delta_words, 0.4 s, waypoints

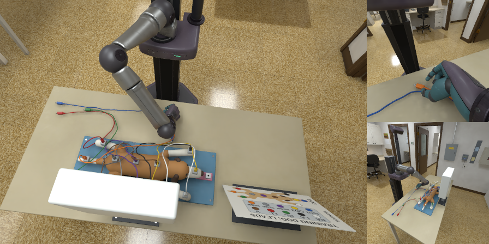R -42 1050 575, -44 79 43, 70 0 71, 12, tips 15 27 125, 15 66 125, 7 43 74, -10 40 66, -22 39 59. Base. Camera 1079, 5 90 44, 100 -5 0

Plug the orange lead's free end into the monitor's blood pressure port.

R left 3 down 9 away 15 close 1t500500500i500500500m500500500r500500500l500500500 B500500500
